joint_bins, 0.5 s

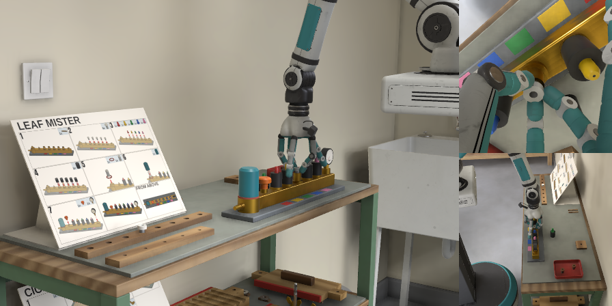R joints 17 41 121 0 18 -6, 467 -123 101, 0 0 -100, 98 -19 0, 15, tips 0 -16 146, 94 -30 143, 9 11 146, -10 13 145, -99 -32 140. Torso joints 859. Camera -163 1670 441, 42 -89 -16, -90 -43 1

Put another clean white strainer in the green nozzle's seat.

128 131 127 128 126 128 0 128 127 129 128 128 128 128 129 129 127 129 129 128 128 128 128
